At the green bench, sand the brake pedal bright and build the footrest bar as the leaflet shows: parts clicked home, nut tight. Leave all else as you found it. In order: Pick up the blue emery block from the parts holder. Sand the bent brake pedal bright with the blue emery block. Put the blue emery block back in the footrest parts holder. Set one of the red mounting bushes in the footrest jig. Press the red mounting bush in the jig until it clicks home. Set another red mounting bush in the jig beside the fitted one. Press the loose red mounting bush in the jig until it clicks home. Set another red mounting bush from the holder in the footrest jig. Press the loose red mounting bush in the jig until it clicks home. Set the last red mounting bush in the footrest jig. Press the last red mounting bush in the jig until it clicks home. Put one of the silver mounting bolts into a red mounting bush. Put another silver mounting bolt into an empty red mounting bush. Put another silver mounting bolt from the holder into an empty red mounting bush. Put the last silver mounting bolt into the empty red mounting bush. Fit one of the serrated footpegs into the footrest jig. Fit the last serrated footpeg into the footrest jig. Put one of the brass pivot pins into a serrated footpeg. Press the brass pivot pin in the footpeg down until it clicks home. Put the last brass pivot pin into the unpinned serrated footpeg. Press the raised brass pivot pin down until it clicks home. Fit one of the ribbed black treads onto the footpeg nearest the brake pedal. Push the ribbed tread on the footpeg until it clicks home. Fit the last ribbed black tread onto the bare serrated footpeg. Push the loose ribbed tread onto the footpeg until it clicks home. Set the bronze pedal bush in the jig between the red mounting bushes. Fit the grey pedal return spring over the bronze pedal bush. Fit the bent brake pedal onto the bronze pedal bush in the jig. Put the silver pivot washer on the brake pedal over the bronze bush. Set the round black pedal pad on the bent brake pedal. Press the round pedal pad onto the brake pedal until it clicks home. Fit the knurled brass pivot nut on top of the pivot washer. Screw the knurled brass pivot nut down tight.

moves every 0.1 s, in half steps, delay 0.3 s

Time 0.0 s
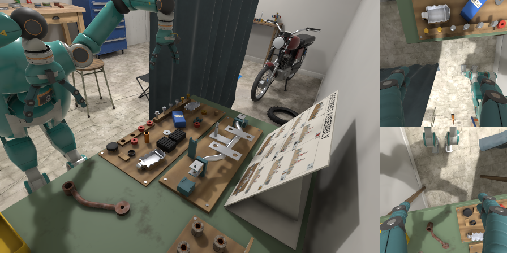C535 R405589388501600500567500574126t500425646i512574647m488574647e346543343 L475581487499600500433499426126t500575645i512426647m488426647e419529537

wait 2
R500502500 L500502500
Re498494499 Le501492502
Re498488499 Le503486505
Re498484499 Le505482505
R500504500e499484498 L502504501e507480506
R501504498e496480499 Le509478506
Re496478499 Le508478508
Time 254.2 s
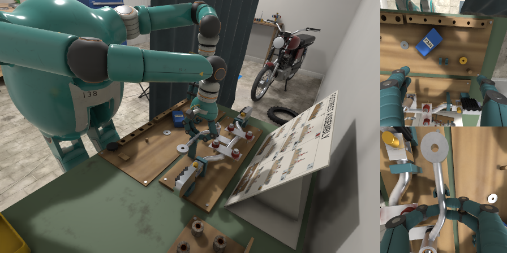C535 R513607388492600498420495560006t500487629i512510630m488509630e448540364 L515588439500600500554500584125t500572646i512429647m488429647e511528515

R500496500t500497499i500503499m500503499 L428554443500468500500t500494500i500511500m500511500
R499492498t500489499i500512500m500513500 L428556445500468500500t500495500i500512500m500512500e516530426
R487472488t500491500e491474473 L432560446499470502500t500494500i500511499m500511499
R473452476t500494501e481460449 L439560450499472502500t500493500i500511493m500511493
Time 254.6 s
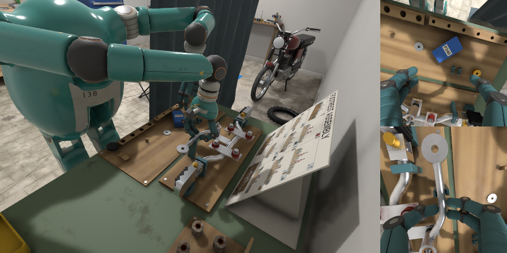C535 R513606388492600497420495560013t500483629i512513630m488513630e448539364 L501597428500600500534500594095t500558646i512446647m488446647e516534501

R454456456501500498500i500504500e464464420 L452556462500476500500t500492500i500512488m500512488
R435468441e448470401 L466546474498484499500t500491498i500512486m500512486
R424480430502500499500e436478398 L481528487498492499500t500491494i500510490m500510490
R422488429502500499500e430484407 Lt500491491i500503495m500503495
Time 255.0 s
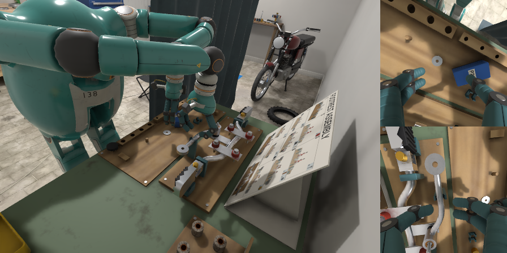C535 R509599384493600497420496560033t500474629i512524631m488524630e446535358 L488608418500600501516499599074t500551646i512459643m488460643e517540489

R424488430e427484416 Lt500489488i500502499m500502499
R423490432502500501500e423488423 Lt500489494i500501499m500503499
R424492430502500501500e419492431 Lt500489500i500508497m500510497
R424486428501500498500e413488437 Lt500503502i500501500m500501500
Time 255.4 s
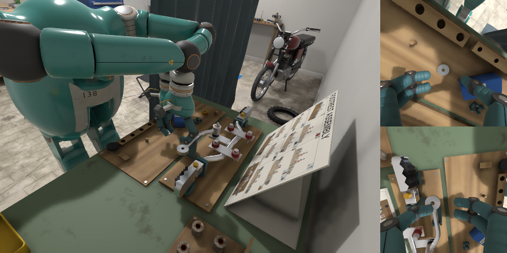C535 R493594369496600498420498560034t500474630i512525631m488525630e433529337 L485613416500600500510500600051t500539638i512470631m488470631e517545483

R422490429501500498500e411490445 Lt500502495m500498501
R422492429e408490450 Lt500502494
R426488430502500499500e405488460 Lt500498496
R425492432502500499500 Lt500497499i500504499m500503499
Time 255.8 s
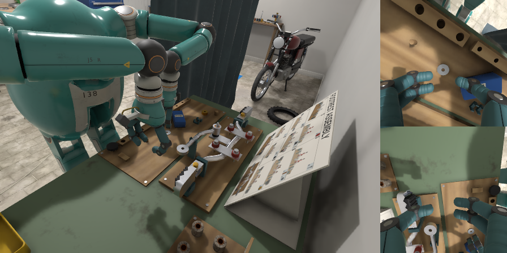C535 R476592353497600499420498560034t500474630i512525631m488525630e415527321 L485613416500600500510500599040t500531635i512474630m488475630e517545483

R427488433501500498500 Lt500489496i500510496m500510496
R428492435 Lt500499500i500499500m500499500
R440492445501500498500
R454494456
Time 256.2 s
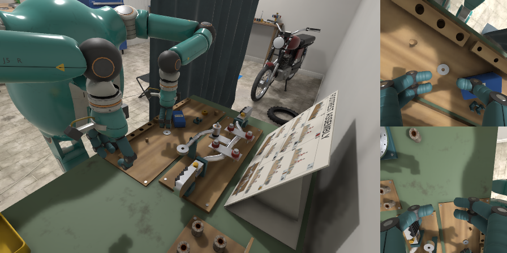C535 R459590338499600500420500560034t500474630i512525631m488525630e393524312 L485613416500600500510500599038t500529630i512474630m488474630e517544484

R475496477 Lm500497501
Lt500501500
hold
hold
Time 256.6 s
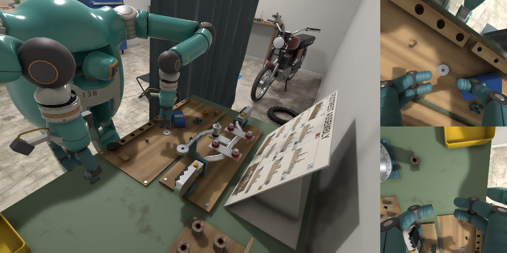C535 R447588327501600500420500560034t500474630i512525631m488525630e376523309 L485613416500600500510500599039t500529630i512472630m488473630e517545484

hold
L500524500
L500548500
L500556500
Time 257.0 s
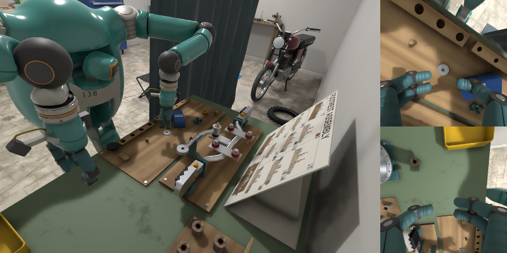C535 R447588327500600500420500560034t500474630i512525631m488525630e375523309 L485613416500600500510500600040t500529630i512472630m488472631e517545484

L500550500
L500532500500500500500
L499512502
hold
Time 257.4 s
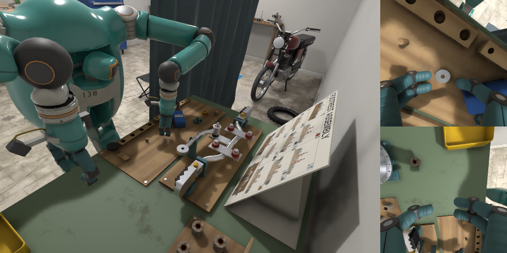C535 R447588327500600500420500560034t500474630i512525631m488525630e375523309 L485624416500600500510500600040t500529630i512472630m488472631e516551483

hold
Lt500491500i500508500m500508500
Lt500487500i500511500m500512500
Li500511500
Lt500501500i500499500m500499500
